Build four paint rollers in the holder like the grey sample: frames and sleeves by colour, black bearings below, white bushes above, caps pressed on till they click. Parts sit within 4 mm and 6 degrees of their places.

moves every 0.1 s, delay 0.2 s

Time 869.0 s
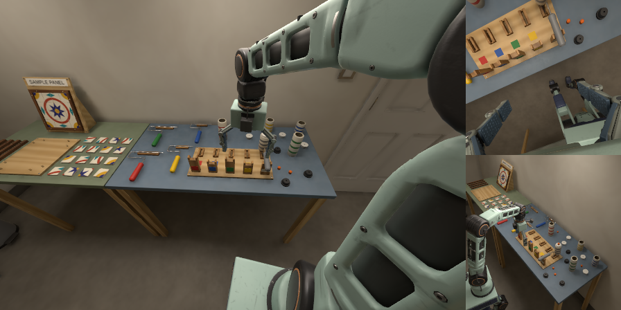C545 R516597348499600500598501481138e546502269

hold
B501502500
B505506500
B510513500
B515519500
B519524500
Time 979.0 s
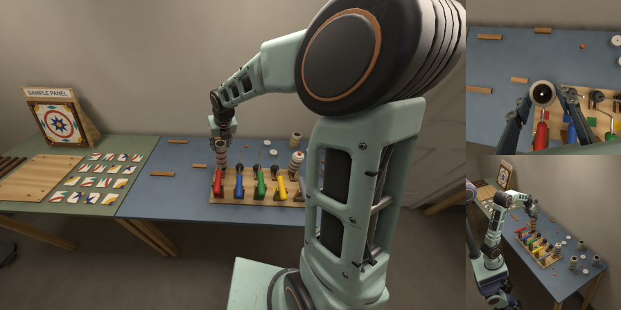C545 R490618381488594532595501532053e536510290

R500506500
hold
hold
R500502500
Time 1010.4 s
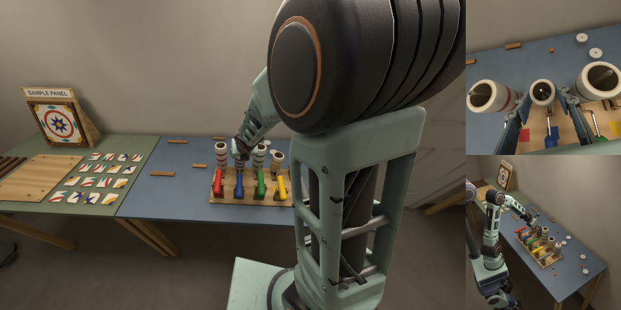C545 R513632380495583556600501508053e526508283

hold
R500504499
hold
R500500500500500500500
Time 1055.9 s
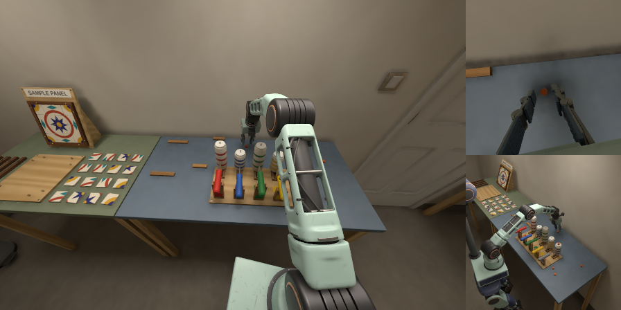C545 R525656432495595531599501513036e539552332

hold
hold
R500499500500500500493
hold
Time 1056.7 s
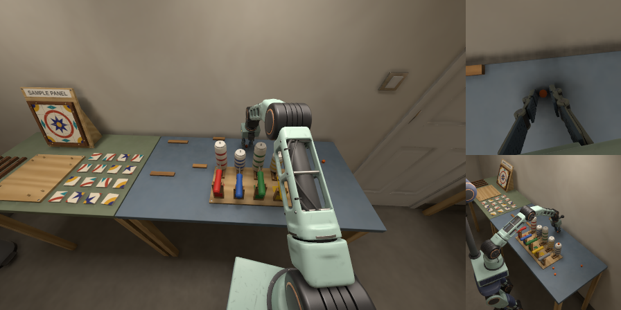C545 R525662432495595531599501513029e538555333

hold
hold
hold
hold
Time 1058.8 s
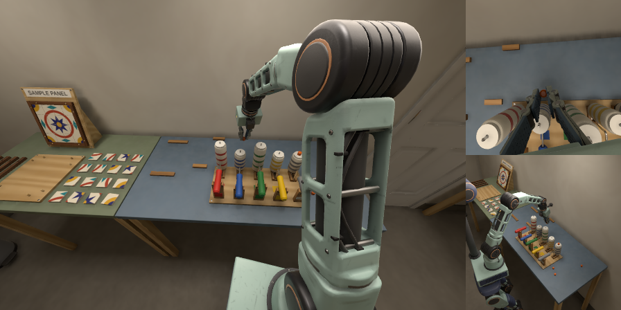C545 R517619397494595532598500518016e538514298

R495497479499499500500
R498499491
hold
R500501501499500500500
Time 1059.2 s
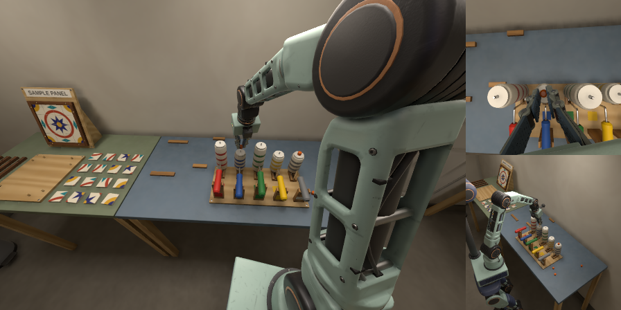C545 R513617382494595531598500520016e538508286

hold
R500500500
hold
R500504500
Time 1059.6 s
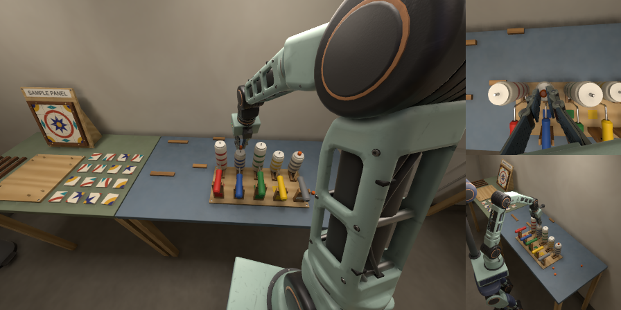C545 R513617381494595530598500520016e538508286

R500509501
R500510501
R500508500
hold
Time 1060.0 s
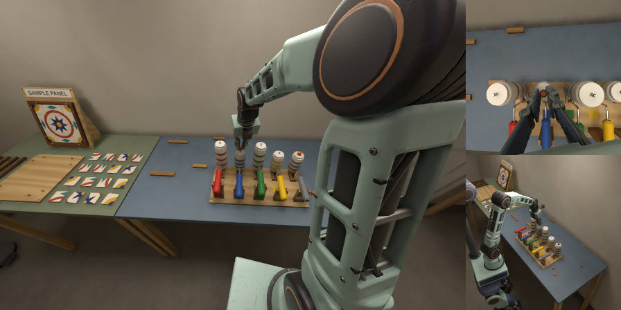C545 R513618381494595530598500520016e538508287

R500502500
hold
hold
R500504500
R500509499
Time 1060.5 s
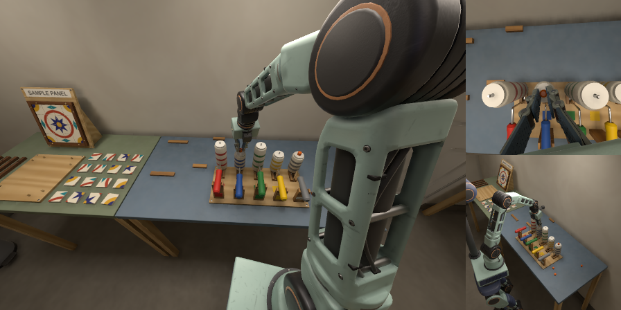C545 R513621381494595530598500520016e538509288

R500511498499500500500
R501511497
hold
hold
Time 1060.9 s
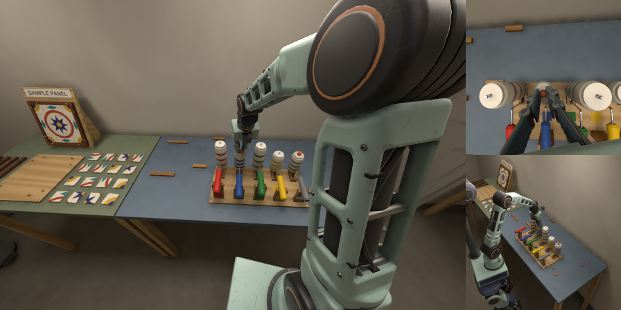C545 R513623382493595531598500520016e538509289

hold
R500506499499500500500
R500501500500500500500
R499500500
R499500500500500500510
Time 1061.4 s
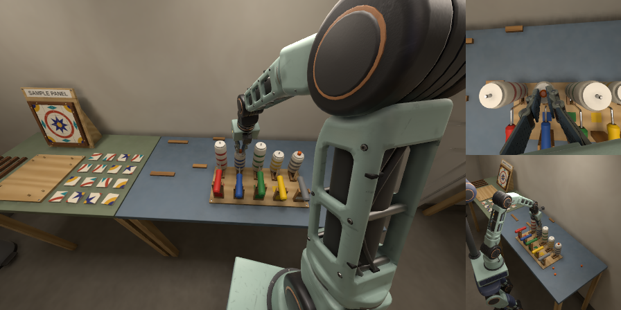C545 R513623382493595531598500520016e538509289

R500500500500500500504
hold
hold
R500497500500500500518
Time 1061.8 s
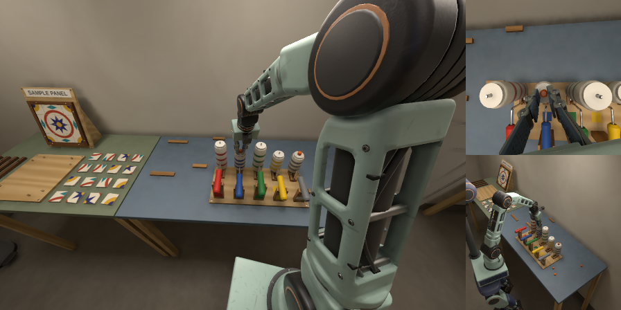C545 R513623381493595531598500520024e538509288

R500487500
R501475501
R507469501500502500500
R514469503500505500500
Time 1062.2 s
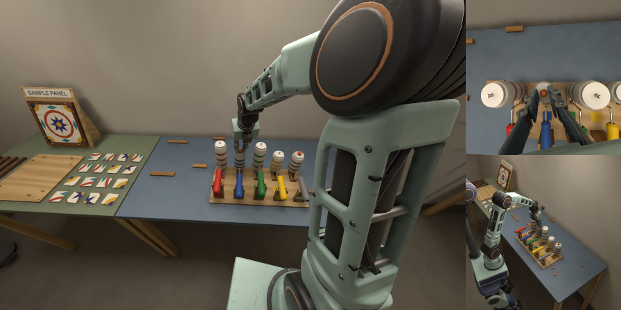C545 R513621381493595531598500520028e538508287

R526473505499509501500
R536478507498512501500
R544485506498516501500
R550490505498518501500
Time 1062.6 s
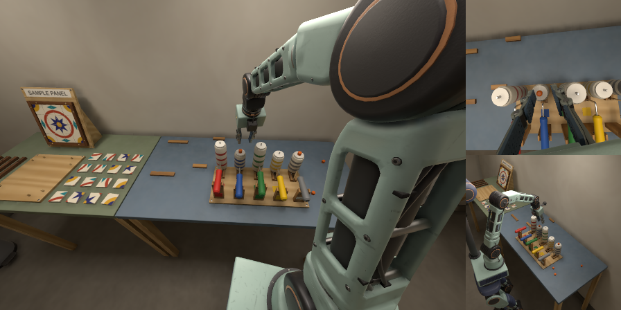C545 R519608383495595532599501513038e540506282

R551495502498519501500
R551500499498519501503
R548503495498518500500
R547504491498519500504
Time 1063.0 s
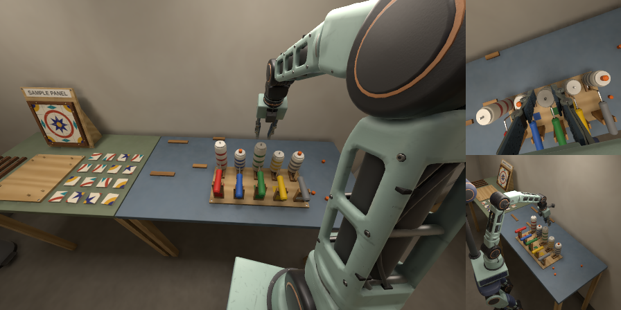C545 R540603385501596529599503487038e543506282

R546506487498519501500
R546508484498519501500
R544510481498519501500
R542513478497519501503
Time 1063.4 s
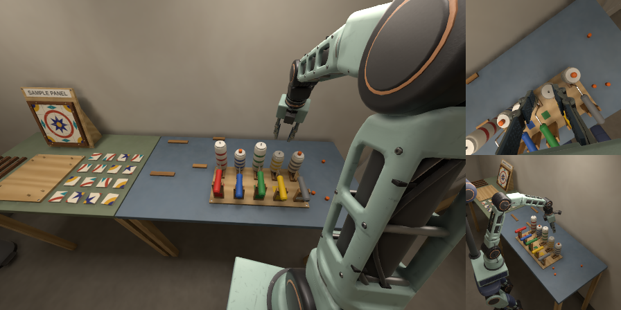C545 R560605382507597525592504460043e546506282

R541516474497519501500
R539520471498518500500
R536525469498517500500
R532529470498516501500
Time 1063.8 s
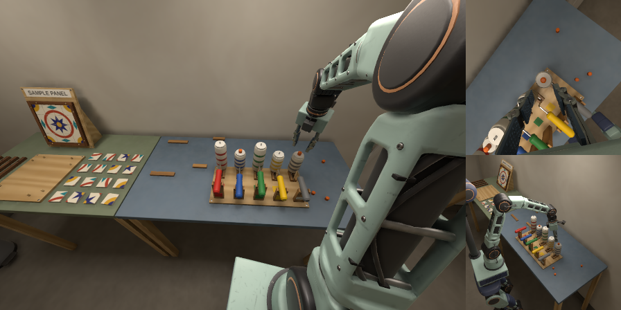C545 R579610373511598518576503435046e549506282

R528534472498514501500
R524537474498512500500
R518540478499510500500
R514544482499508500500
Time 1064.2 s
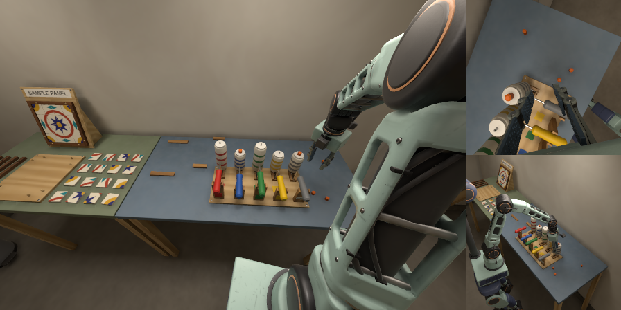C545 R594623360514598512558502419046e552507284

R510546487499506500500
R506544492
R502533495500502500500
R501520498
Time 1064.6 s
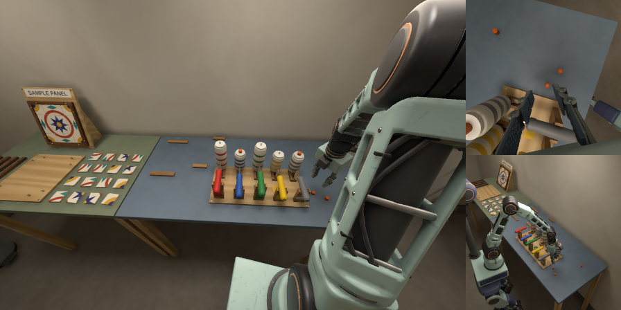C545 R601642352515599509548501412046e556511293

R500510499
hold
hold
hold
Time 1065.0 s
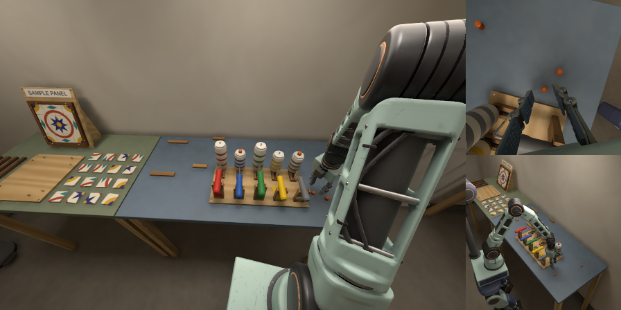C545 R602652351515599509546501411046e559515299

hold
R500510501500500500494
R500521501500499499490
R500524501
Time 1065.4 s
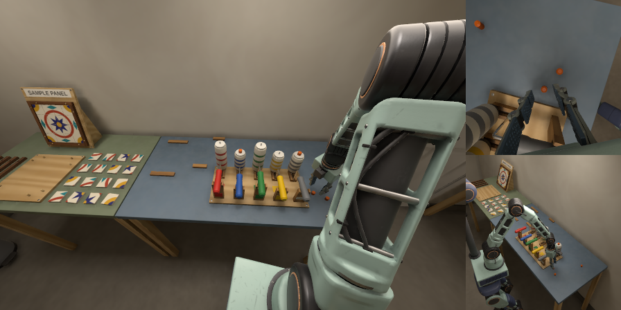C545 R602652350515599509546501411046e559515299

R500520500499500500500
R501511499
hold
hold
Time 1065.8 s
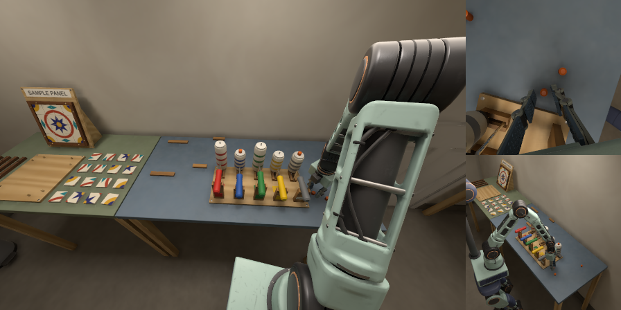C545 R602662351515599508546500411036e560520305

R500499500501500500493
hold
R500500500
hold
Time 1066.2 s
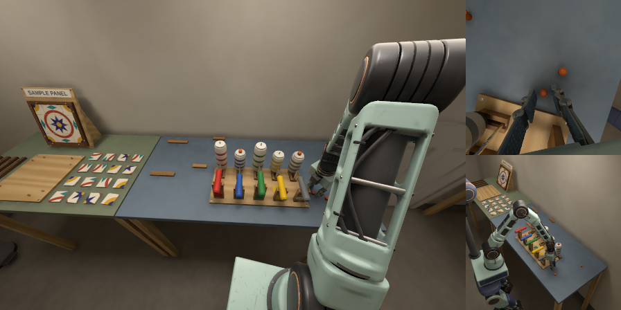C545 R602662351515598509546500411030e561520305

R500500500500500500471
R500500500
hold
hold
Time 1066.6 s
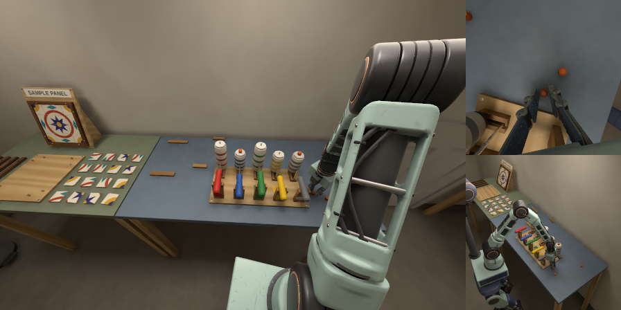C545 R602662351515598509546500411018e561520305

hold
hold
hold
hold
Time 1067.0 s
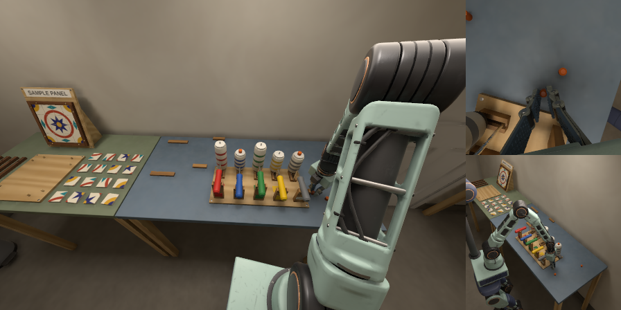C545 R602662351515598509546500411016e561520305

R499488500
R499474501500499500500
R498461502500497500500
R496454503499495500500
R493453505499493500500
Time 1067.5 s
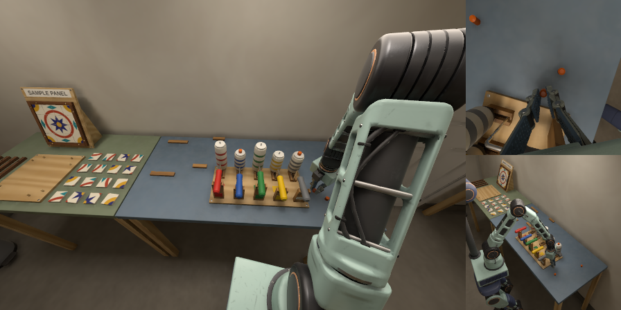C545 R601654351515598509548501412016e559517302

R491456507500490500500
R488463508500486500500
R486468510500484500500
R484475512499483500500
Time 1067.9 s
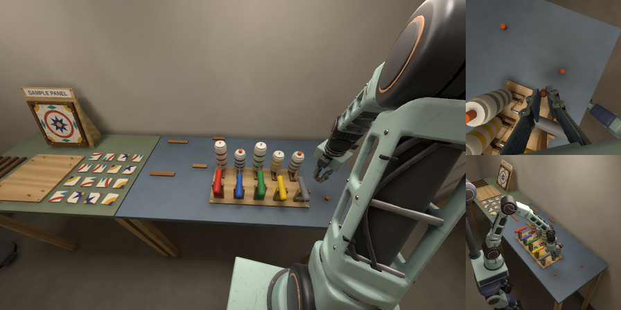C545 R598635353514598511558501419016e555509289

R483481513499483500500
R482487514500483500500
R480489514501482501500
R480493514500482501500
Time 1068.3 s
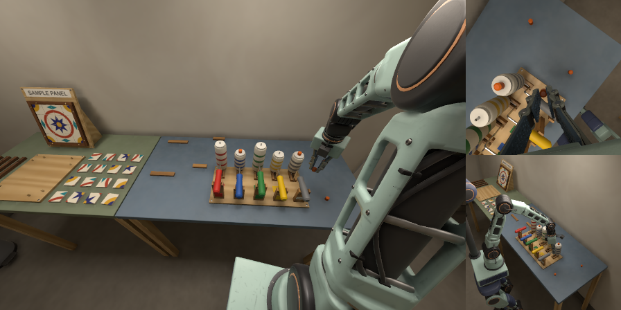C545 R591624358511598513578500437016e553506282

R478494516500482500500
R476494517500483500500
R473494518500482500500
R471495521500482501500
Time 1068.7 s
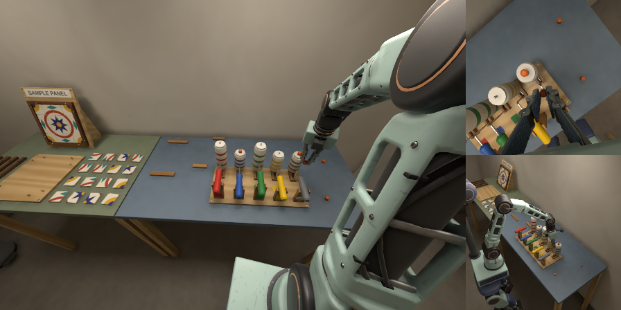C545 R581621365507598516592500460016e552506282

R469495523500482501500
R467494524501485500500
R468495523501488500500
R476497517500492500500
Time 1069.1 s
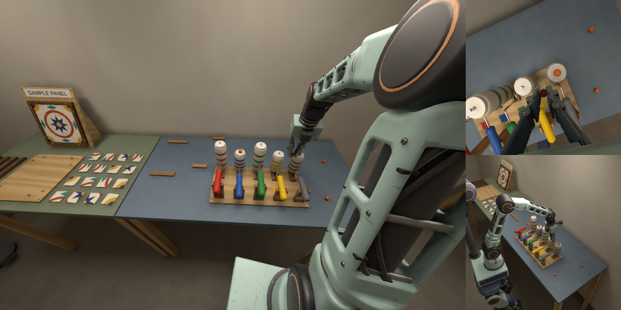C545 R570619372502599517598501483016e551507285

R486499510500496500500
R493499505
R498499501501499501500
hold
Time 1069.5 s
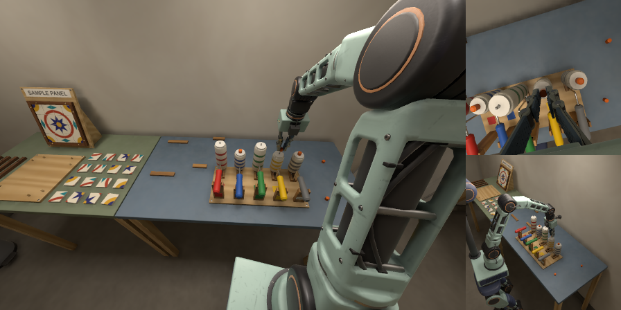C545 R559617380501598517600500496016e550509289

R501500500500500500500
hold
hold
R500504500
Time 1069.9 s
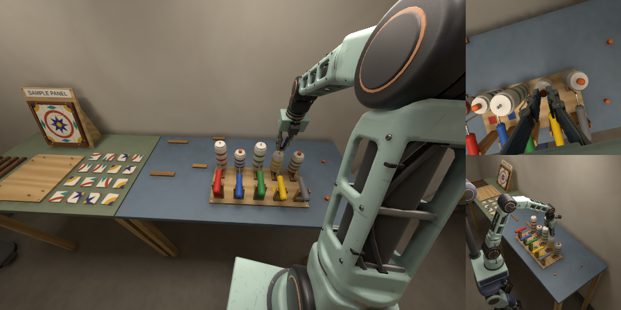C545 R559617380500598518600501496016e550509289

R499509500
R499511500
R500509499
R500505499
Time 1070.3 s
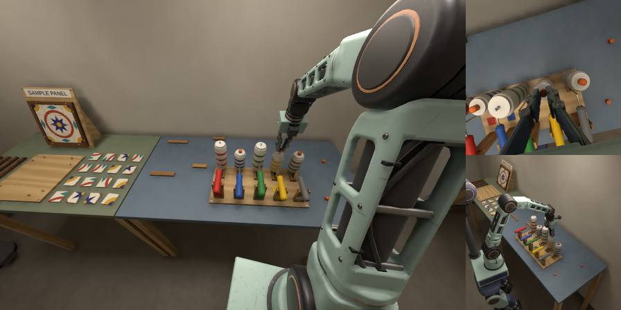C545 R558620380500598518600501496016e550509290

hold
hold
R500499499
R501494499
R501490501
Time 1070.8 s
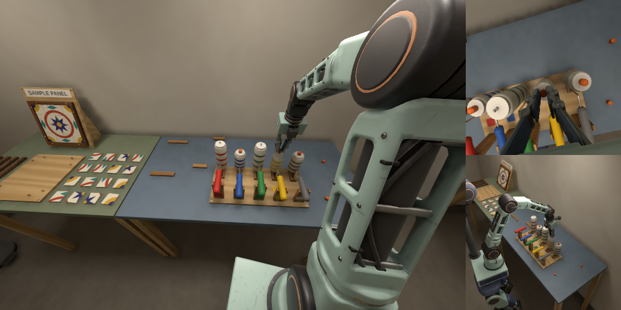C545 R558620380500598518600500496016e550510291

R501492500
R500496500
hold
hold
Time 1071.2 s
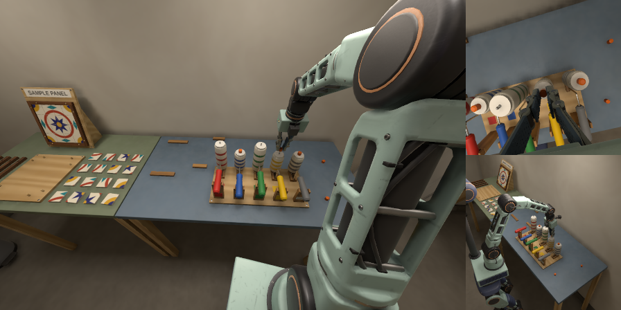C545 R559617380500598518600501496016e550509289

hold
R500504500
R500509500
R500511501
R500509500
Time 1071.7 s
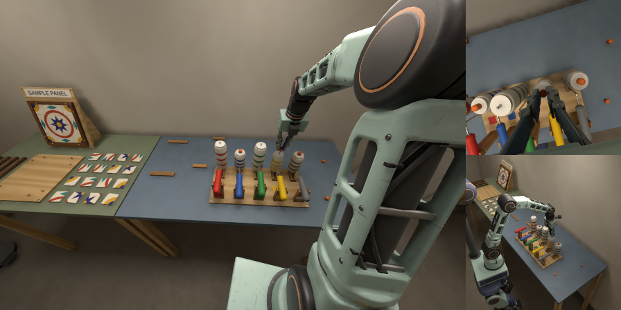C545 R559617380500598518600501496016e550509289

hold
hold
hold
R500498499
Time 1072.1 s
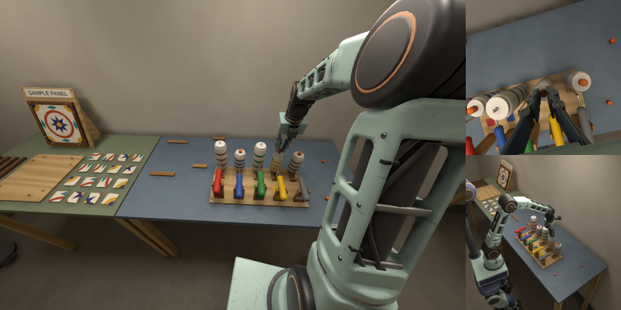C545 R559620380500598518600500496016e550510291

R500493499
R500490500
R500492500
hold
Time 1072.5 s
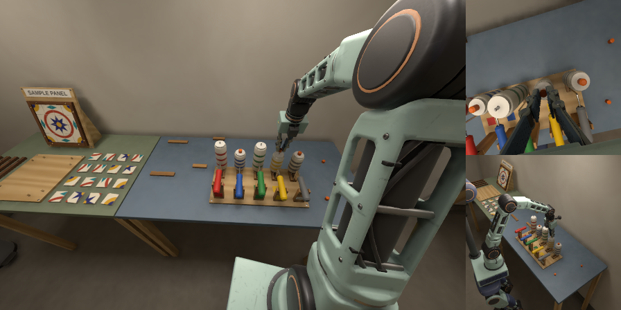C545 R559618380500598518600501496016e550509290

hold
hold
R500504500
R500509501
R500511501
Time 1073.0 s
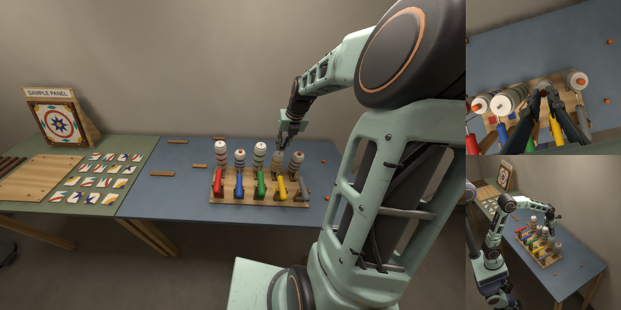C545 R559617380500598518600501496016e550509289

R500509500501500500500
hold
hold
R500504500
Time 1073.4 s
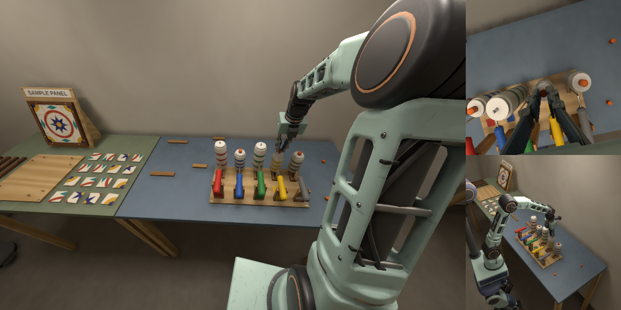C545 R559620380500598518600501496016e550510290

hold
R500503500
R500498499499500500500
R500493499
R500491500
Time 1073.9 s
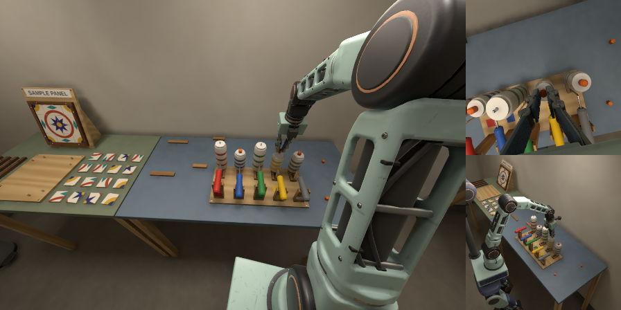C545 R559620381500598519600501496016e550510291

R500492499
hold
hold
hold
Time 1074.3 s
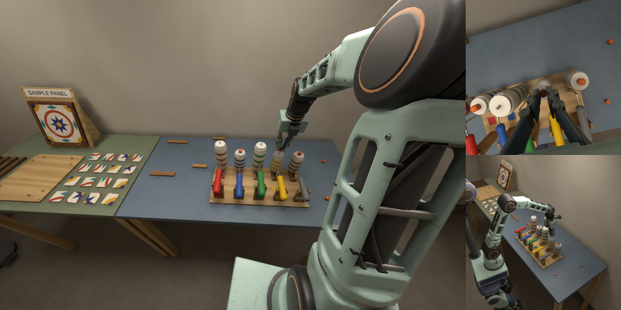C545 R559617380500598518600501496016e550509289

R500504500
R500509499
R499511499
R499509500
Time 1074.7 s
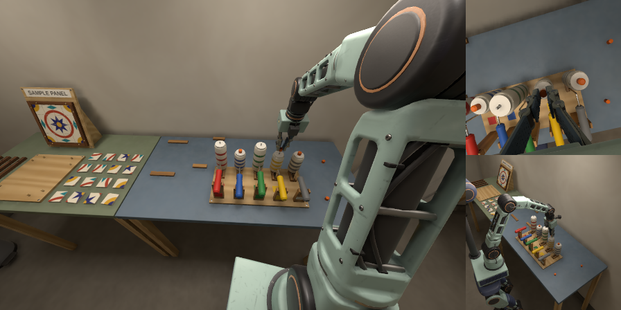C545 R559618380500598518600501496016e550509289

R500505500
hold
hold
hold
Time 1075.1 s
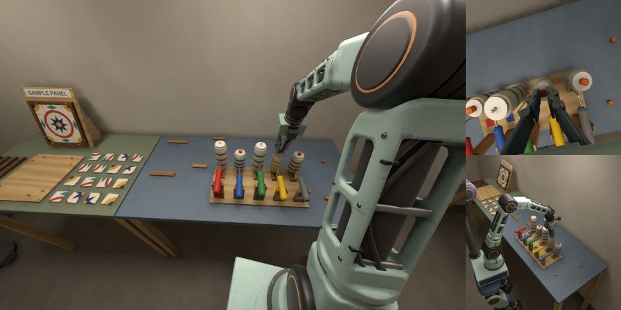C545 R558621380500598518600500496016e550510290

R500504500
R500509500499500500500
R500511499
R500511499
hold
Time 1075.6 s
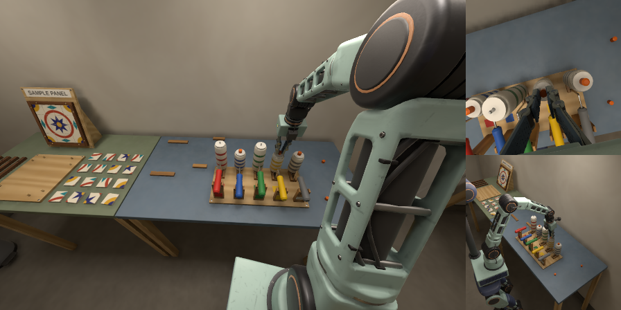C545 R559623380500598518600500496016e550510291

R500511499
hold
hold
R500506500
R501501500499500500500
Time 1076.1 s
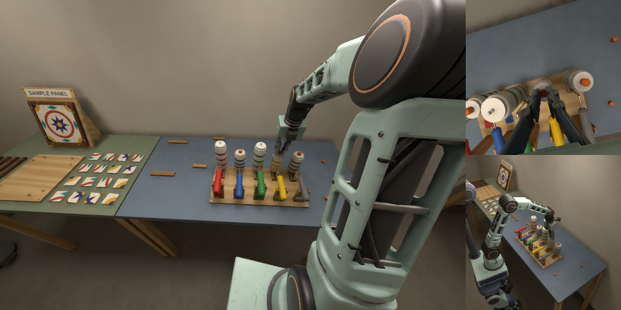C545 R559623380500598519600500496016e550510292

R501500500500500500500
R500500500500500500510
R500500501500500500504
hold
